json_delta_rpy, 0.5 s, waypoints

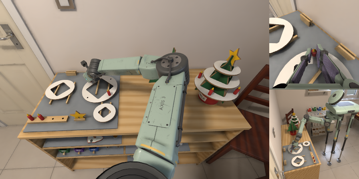R 872 253 56, 55 42 -72, 70 -71 12, 15. Base. Head -3 46. Camera 237 -4 595, 70 -3 -72, -5 -100 0

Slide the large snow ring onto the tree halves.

{"arm": {"position": {"x": -0.5, "y": -0.5, "z": 1.4}, "grip": 0.23}, "base": {"forward": 0.0, "left": 0.2, "turn_left": 0.0}}
